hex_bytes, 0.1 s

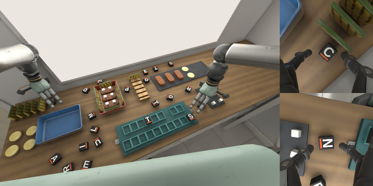R 393 587 354, 10 97 -21, -81 -4 -59, 57, tips 0 -38 144, 23 100 132, 0 36 146, -23 100 131. L -572 586 376, -9 97 -24, -86 5 51, 65, tips 0 42 145, 23 -103 129, 0 -41 147, -23 -103 129. Base. Camera 638, 0 81 59, 100 0 0

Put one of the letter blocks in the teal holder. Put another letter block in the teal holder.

7FF8008467FC80080E9AC80082F8008007F380B8007D18008007F280D7E280F83E8008008008908007D180080080080080082F800800800800800800800
